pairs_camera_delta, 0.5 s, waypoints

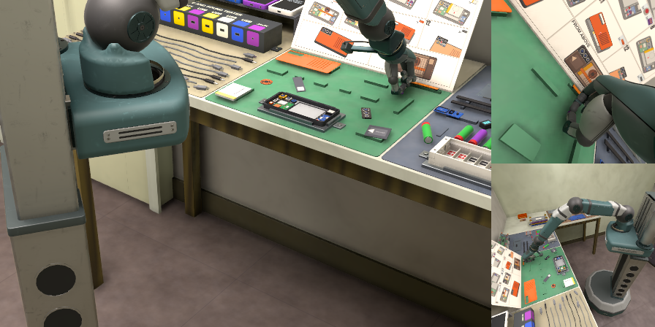R 363 -162 1761, 17 89 43, 60 -44 67, 0, tips 17 36 106, 19 53 108, 6 43 67. Base. Camera 767, 0 -86 -51

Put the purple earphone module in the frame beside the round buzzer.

position x=-5 y=-15 z=-12 thumb thumb_x=+0 thumb_y=+4 thumb_z=-2 index index_x=+0 index_y=-4 index_z=-2 middle middle_x=+0 middle_y=+0 middle_z=-1 | base forward=+0 left=+0 turn_left=+0.0
